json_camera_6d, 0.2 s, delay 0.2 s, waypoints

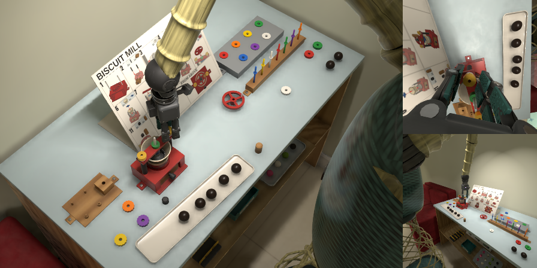R -95 -15 1345, 0 57 82, 34 78 -53, 36. Base. Camera 2062, 0 -56 -83
{"arm": {"position": [-0.095, -0.015, 1.345], "rotation": [0.940, -0.280, 0.193, 0.340, 0.776, -0.532], "gripper": 0.036}, "base": [0.000, 0.000, 0.000]}

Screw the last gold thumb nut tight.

{"arm": {"position": [-0.094, -0.015, 1.345], "rotation": [0.940, -0.281, 0.194, 0.342, 0.772, -0.536], "gripper": 0.016}, "base": [0.000, 0.000, 0.000]}
